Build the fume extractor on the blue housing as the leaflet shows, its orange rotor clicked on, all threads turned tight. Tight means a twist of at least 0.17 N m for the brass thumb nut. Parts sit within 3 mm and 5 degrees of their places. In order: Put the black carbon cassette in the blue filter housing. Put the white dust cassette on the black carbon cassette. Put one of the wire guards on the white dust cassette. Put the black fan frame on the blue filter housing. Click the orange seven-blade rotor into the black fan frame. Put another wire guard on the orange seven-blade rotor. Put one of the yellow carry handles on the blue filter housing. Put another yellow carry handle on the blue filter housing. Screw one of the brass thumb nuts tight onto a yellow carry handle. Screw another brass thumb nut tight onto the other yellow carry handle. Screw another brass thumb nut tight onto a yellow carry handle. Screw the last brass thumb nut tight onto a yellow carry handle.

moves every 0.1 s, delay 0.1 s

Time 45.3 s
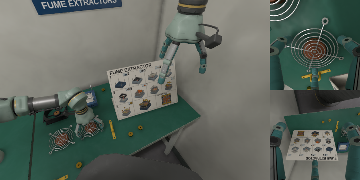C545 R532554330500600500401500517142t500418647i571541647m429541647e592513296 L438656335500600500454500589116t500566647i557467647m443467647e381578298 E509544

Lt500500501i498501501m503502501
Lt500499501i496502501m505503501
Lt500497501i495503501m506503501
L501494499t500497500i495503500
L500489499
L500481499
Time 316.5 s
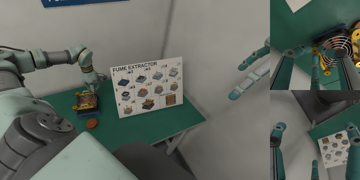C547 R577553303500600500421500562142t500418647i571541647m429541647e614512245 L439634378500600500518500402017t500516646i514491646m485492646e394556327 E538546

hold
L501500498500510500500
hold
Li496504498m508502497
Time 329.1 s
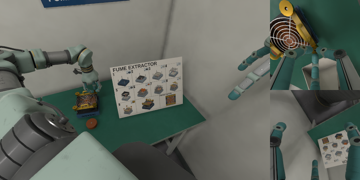C547 R577553303500600500421500562142t500418647i571541647m429541647e614512246 L439634378500600500502500600010t500512645i512492646m488494645e394556327 E538546

L500501499500575500500
L500501499500576500500
L500501499500576500500
L501501499500576499500
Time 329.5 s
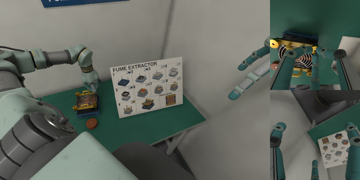C547 R577553303500600500421500562142t500418647i571541647m429541647e614512246 L439634378500600500578500563010t500512645i512492646m488494645e394556327 E538546

L501501499500575499500
L501501499500575499500
L501501498501575500500m508503496
L501501498501576500500
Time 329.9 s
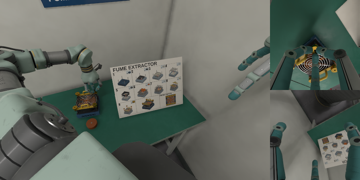C547 R577553303500600500421500562142t500418647i571541647m429541647e614512245 L439634378500600500598500481011t500512645i512492646m488494645e394556327 E538546

L501501498500576500500
L501501498500576500500
L501501498499575500500
L501501498499575500500
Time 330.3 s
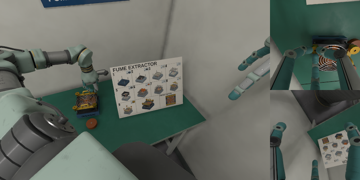C547 R577553303500600500421500562142t500418647i571541647m429541647e614512245 L439634378500600500549500413011t500512645i512492646m487494645e394556327 E538546

L501501498499571500500
L501501498500552499500
hold
L500501497500511500500
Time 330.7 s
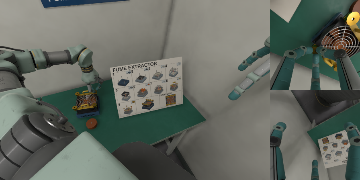C547 R577553303500600500421500562142t500418647i571541647m429541647e614512245 L439634378500600500486500401011t500512645i511491646m487495645e394556327 E538546

hold
hold
hold
L500499498500491500500t500497499i495506497m507501497
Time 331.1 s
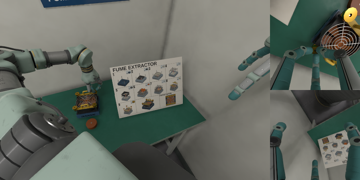C547 R577553303500600500421500562142t500418647i571541647m429541647e613512245 L439634378500600500484500401011t500512645i510491646m487495645e394556327 E538546

L500497498500478500500t500504500i502502499m501498499
L500497498500459500500t500511501i508498500m494494500
L501497497500443499500t500513502i510496501m491493501
L501497497500433499500i510495502m491494502
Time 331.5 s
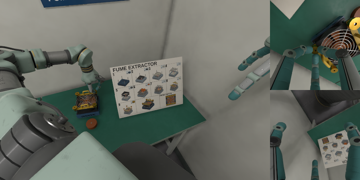C547 R577553303500600500421500562142t500418647i571541647m429541647e614512245 L439634377500600500522500403023t500521646i516491646m483491645e394556327 E538546

L500497498500429500500i506497501
L500498499500428500500
L499499498500427500500
L499499498500427500500
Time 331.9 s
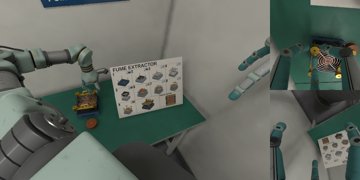C547 R577553303500600500421500562142t500418647i571541647m429541647e614512245 L439634377500600499587500451034t500525647i522488647m479487647e394556327 E538546

L499498498500427500500
L500498498500427500500
L500499498500429500500
L500501499500440500500
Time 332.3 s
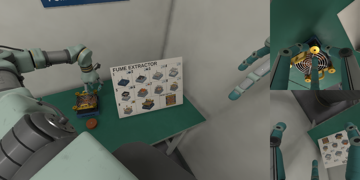C547 R577553303500600500421500562142t500418647i571541647m429541647e614512245 L439634377500600500597500523034t500525647i522488647m478487647e394555327 E538546

L500503499500454500500
L500506499501469500500
L500506498501481500500
L500504498
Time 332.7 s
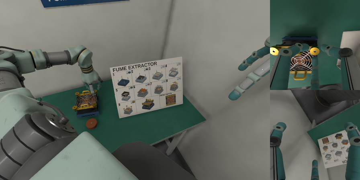C547 R577553303500600500421500562142t500418647i571541647m429541647e614512245 L439636378500600500571500570034t500525647i522488647m478487647e394556327 E538546

L500501498500496500500
hold
L500499498
hold
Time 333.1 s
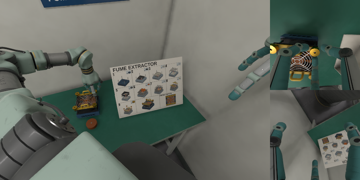C547 R577553303500600500421500562142t500418647i571541647m429541647e614512245 L439637377500600500569500573034t500525647i522488647m478487647e394557327 E538546

hold
Lt500494500i496502500m505503500
hold
Lt500494500i496502500
Lt500494500i495503500m505503500
Lt500494500m505503500
